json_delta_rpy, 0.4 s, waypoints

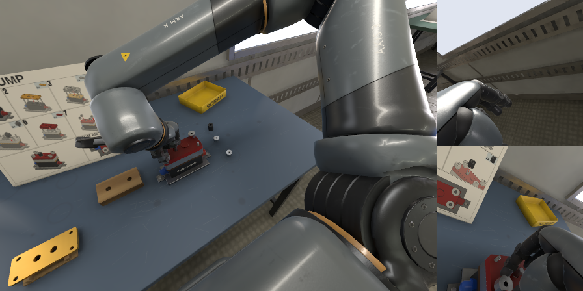R 429 -65 938, -1 0 -100, 86 -52 -1, 7, tips 16 29 123, 25 60 125, 6 45 63, -14 43 56. L 312 567 1011, 0 1 -100, -70 -71 -1, 96, tips 17 13 122, 29 -106 123, 6 -107 125, -18 -107 121. Base. Camera 117 -40 1285, 57 -35 -74, -52 -85 0

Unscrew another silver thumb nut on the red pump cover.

{"right": {"position": {"x": 1.6, "y": 0.3, "z": 0.1}, "rotation": {"roll": 0.3, "pitch": -0.4, "yaw": 52.4}, "grip": 0.00, "thumb": {"thumb_x": 3.2, "thumb_y": 14.9, "thumb_z": -3.9}, "index": {"index_x": -1.0, "index_y": -14.0, "index_z": -4.9}, "middle": {"middle_x": 0.0, "middle_y": 0.0, "middle_z": 0.8}, "ring": {"ring_x": 0.1, "ring_y": 0.0, "ring_z": -0.1}}, "left": {"position": {"x": 0.1, "y": -0.8, "z": 0.5}, "rotation": {"roll": 0.2, "pitch": 0.1, "yaw": 0.0}}}
